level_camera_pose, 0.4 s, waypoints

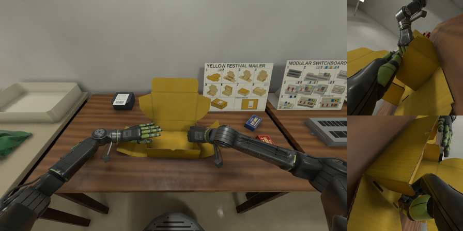R 117 551 395, 18 76 62, -98 12 14, 0, tips 13 41 124, 21 52 125, 4 52 124, -12 51 121, -27 50 109. L -131 561 386, 61 73 31, -78 62 5, 28, tips 49 -106 74, 27 -143 97, 4 -154 102, -17 -142 101, -39 -120 88. Base. Head 0 45. Camera 584, 0 70 71, 100 0 0
R529638349518576562402512514000t500500500i500500500m500500500r500500500l500500500 L467640347561573531422562505028t500500500i500500500m500500500r500500500l500500500 B500500500 E500500

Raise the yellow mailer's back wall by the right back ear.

R530642349519578560402513515000t509543473i498479489m501489495r501495498l501499499 L467644347559574533421561507033t506505506r499497496l499497496
